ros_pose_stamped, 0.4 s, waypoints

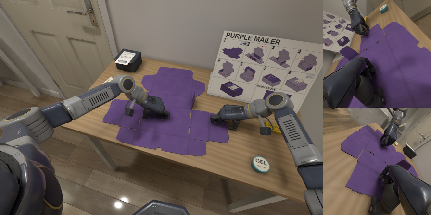R 517 -167 781, 2 11 -99, 12 99 11, 30, tips 15 15 107, 16 77 107, 6 44 74, -10 40 66, -22 39 59. L 497 127 778, 0 1 -100, -21 98 1, 27, tips 17 -18 106, 16 -77 106, 6 -43 73, -10 -41 64, -21 -39 59. Base. Head 12 52. Camera 102 15 1385, 60 13 -79, 21 -98 0
right_pose: {position: {x: 0.5175, y: -0.1666, z: 0.7806}, orientation: {x: 0.059, y: 0.997, z: 0.055, w: 0.005}}
right_gripper: {position: 0.0303}
right_thumb: {thumb_x: 0.0154, thumb_y: 0.0151, thumb_z: 0.1075}
right_index: {index_x: 0.0160, index_y: 0.0770, index_z: 0.1074}
right_middle: {middle_x: 0.0063, middle_y: 0.0437, middle_z: 0.0744}
right_ring: {ring_x: -0.0099, ring_y: 0.0399, ring_z: 0.0660}
right_little: {little_x: -0.0215, little_y: 0.0390, little_z: 0.0594}
left_pose: {position: {x: 0.4974, y: 0.1272, z: 0.7780}, orientation: {x: -0.106, y: 0.994, z: 0.004, w: 0.002}}
left_gripper: {position: 0.0268}
left_thumb: {thumb_x: 0.0168, thumb_y: -0.0182, thumb_z: 0.1062}
left_index: {index_x: 0.0163, index_y: -0.0766, index_z: 0.1062}
left_middle: {middle_x: 0.0063, middle_y: -0.0434, middle_z: 0.0728}
left_ring: {ring_x: -0.0096, ring_y: -0.0407, ring_z: 0.0645}
left_little: {little_x: -0.0212, little_y: -0.0393, little_z: 0.0588}
base: {forward: 0.0000, left: 0.0000, turn_left: 0.000}
head: {pan: 0.210, tilt: 0.906}

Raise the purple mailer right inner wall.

right_pose: {position: {x: 0.5175, y: -0.1605, z: 0.7918}, orientation: {x: 0.059, y: 0.994, z: 0.087, w: 0.003}}
right_gripper: {position: 0.0281}
right_thumb: {thumb_x: 0.0164, thumb_y: 0.0168, thumb_z: 0.1061}
right_index: {index_x: 0.0160, index_y: 0.0771, index_z: 0.1074}
right_middle: {middle_x: 0.0065, middle_y: 0.0437, middle_z: 0.0748}
right_ring: {ring_x: -0.0099, ring_y: 0.0399, ring_z: 0.0661}
right_little: {little_x: -0.0212, little_y: 0.0392, little_z: 0.0602}
left_pose: {position: {x: 0.4965, y: 0.1263, z: 0.7637}, orientation: {x: -0.104, y: 0.995, z: 0.001, w: -0.001}}
left_gripper: {position: 0.0279}
left_thumb: {thumb_x: 0.0163, thumb_y: -0.0172, thumb_z: 0.1068}
left_index: {index_x: 0.0159, index_y: -0.0768, index_z: 0.1073}
left_middle: {middle_x: 0.0063, middle_y: -0.0434, middle_z: 0.0729}
left_ring: {ring_x: -0.0097, ring_y: -0.0408, ring_z: 0.0638}
left_little: {little_x: -0.0209, little_y: -0.0393, little_z: 0.0589}
base: {forward: 0.0000, left: 0.0001, turn_left: 0.000}
